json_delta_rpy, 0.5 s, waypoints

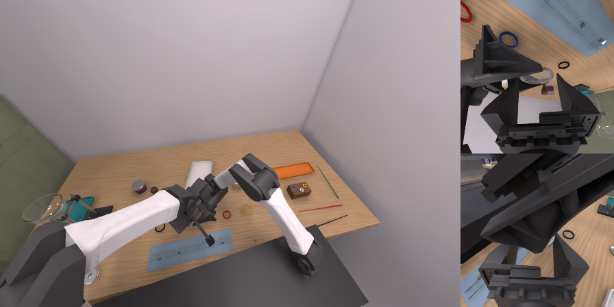R 330 57 880, -49 83 -26, 87 49 -7, 64. L 325 57 889, 46 24 -86, -54 84 -5, 75. Camera 32 -24 1510, 68 -21 -70, -29 -96 0

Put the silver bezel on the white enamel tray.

{"right": {"position": {"x": 0.1, "y": 0.0, "z": 0.0}, "rotation": {"roll": 0.0, "pitch": 0.1, "yaw": 0.0}, "grip": 0.72}, "left": {"position": {"x": 0.3, "y": -0.5, "z": 0.0}, "rotation": {"roll": 0.2, "pitch": 0.1, "yaw": -0.1}, "grip": 0.81}}
